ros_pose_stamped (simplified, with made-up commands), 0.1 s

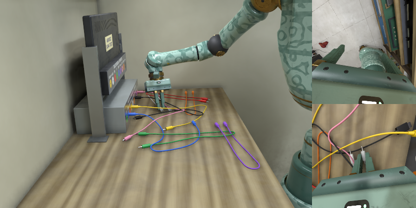R 184 -647 800, 21 30 -93, 81 -58 0, 11. L 461 242 885, 0 0 -100, 0 -100 0, 110. Base. Camera 1176 180 1230, -72 -62 -31, -64 77 -5
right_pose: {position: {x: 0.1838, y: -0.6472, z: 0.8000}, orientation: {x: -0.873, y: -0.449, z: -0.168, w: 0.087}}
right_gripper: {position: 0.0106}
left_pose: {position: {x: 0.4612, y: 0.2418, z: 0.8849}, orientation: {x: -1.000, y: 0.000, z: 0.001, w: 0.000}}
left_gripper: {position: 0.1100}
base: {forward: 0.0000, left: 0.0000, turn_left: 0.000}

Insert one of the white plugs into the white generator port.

right_pose: {position: {x: 0.1857, y: -0.6468, z: 0.8285}, orientation: {x: -0.908, y: -0.375, z: -0.174, w: 0.073}}
right_gripper: {position: 0.0000}
left_pose: {position: {x: 0.4610, y: 0.2419, z: 0.8853}, orientation: {x: -1.000, y: 0.000, z: 0.000, w: 0.000}}
base: {forward: 0.0001, left: -0.0002, turn_left: 0.000}
